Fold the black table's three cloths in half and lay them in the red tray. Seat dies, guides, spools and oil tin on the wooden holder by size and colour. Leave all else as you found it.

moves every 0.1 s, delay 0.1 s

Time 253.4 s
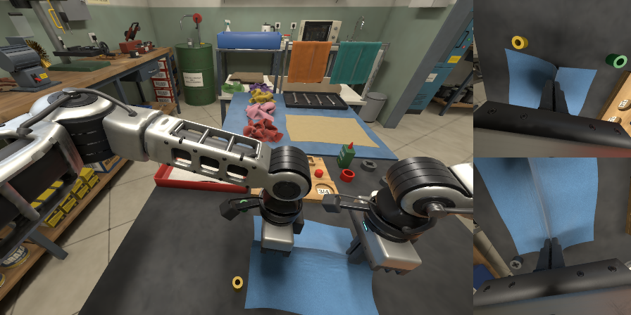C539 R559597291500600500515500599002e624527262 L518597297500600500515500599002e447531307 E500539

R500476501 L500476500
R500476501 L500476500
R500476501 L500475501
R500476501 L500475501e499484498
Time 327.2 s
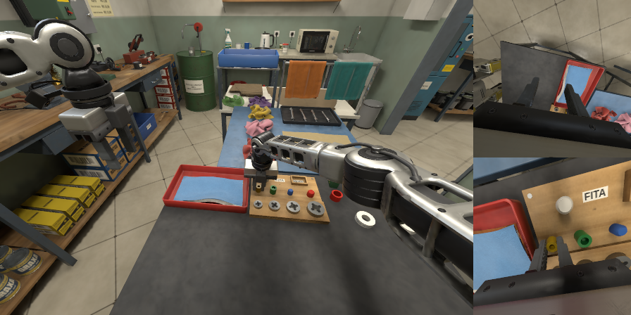C539 R520631365501600505599500490021e557553305 L437564329501600500510500599050e387522278 E500539

hold
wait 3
R500497500
R500493500
R500486500
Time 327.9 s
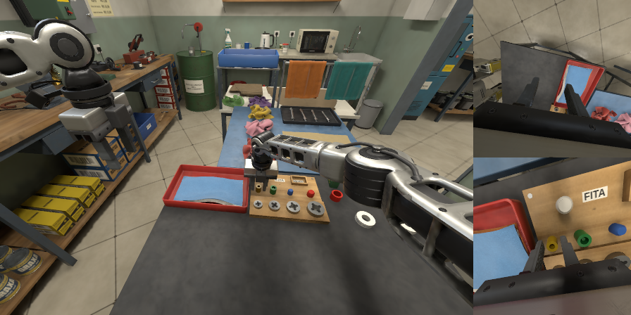C539 R520630365501600505599500490032e557552305 L437564329501600500510500599050e387522278 E500539

R502482500
R508480499
R515481498500500500503
R524486497501500500500
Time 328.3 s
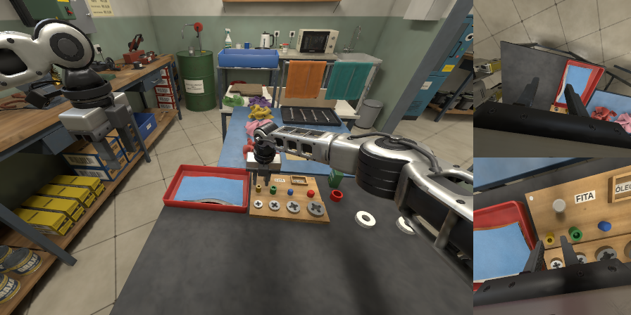C539 R523622365501600506599500490033e561548305 L437564329501600500510500599050e387522278 E500539

R533491497502500500500
R539497497503500500500
R543500496504500500505
R544502496504500500500
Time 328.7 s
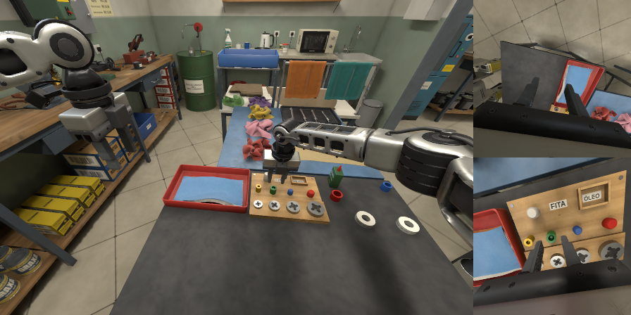C539 R537619364501600509599500490040e576545303 L437564329501600500510500599050e387522278 E500539

R544502496504500500503
R544503496504500499500e532494484
R544503495504500499500
R544502496504500499500
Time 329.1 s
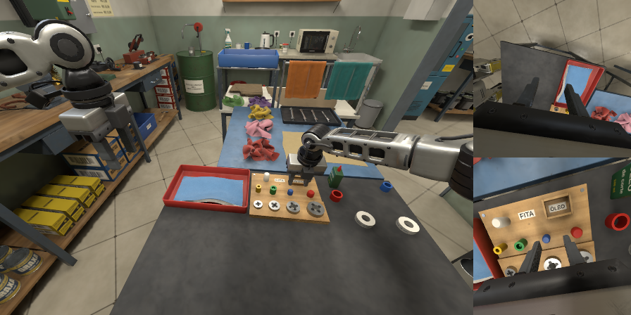C539 R557620362502599516599500490043e592543297 L437564329501600500510500599050e387522278 E500539

R545502496504500500506
R544502496504500500500
R543502496504500499500
R542503496504500499500
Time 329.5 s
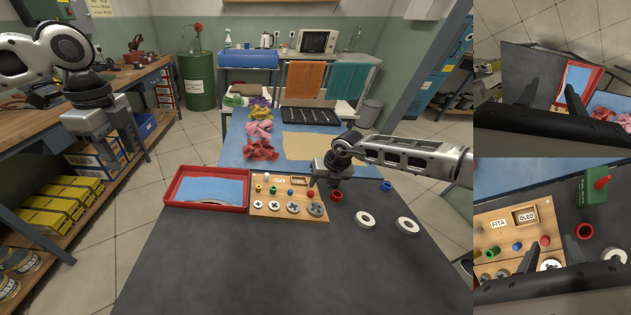C539 R576621360502598522599500490049e604542288 L437565329501600500510500599050e387522278 E500539

R538504497504500500503
R528507498
R518511498501500500500
R509515499
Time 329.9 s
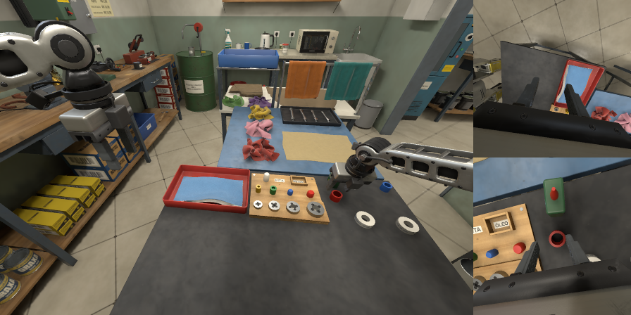C539 R590624359502596526599501490052e611543281 L437564329501600500510500599050e386522278 E500539

R503517500
R500517500
R500514500
R500511500
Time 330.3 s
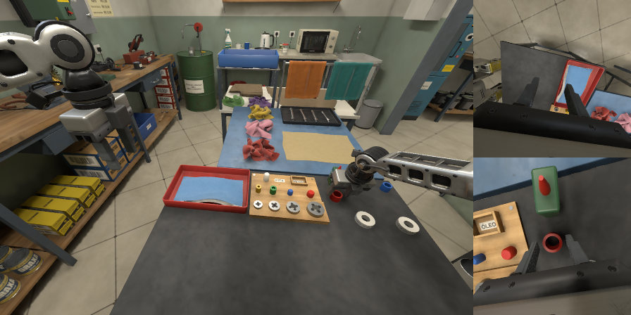C539 R592631358502596527599500490052e610546281 L437564329501600500510500599050e387522278 E500539

R500507501501500500500
hold
R500501500
hold
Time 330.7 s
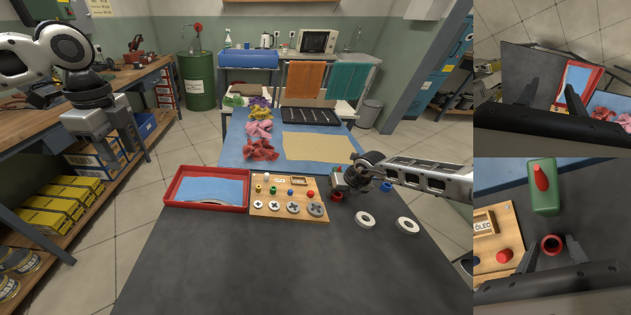C539 R592633359502596527599500490052e609548282 L437564329501600500510500599050e387522278 E500539

hold
R500500500500500500460
R500500500500500500460
R500500500500500500460
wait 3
R500496500
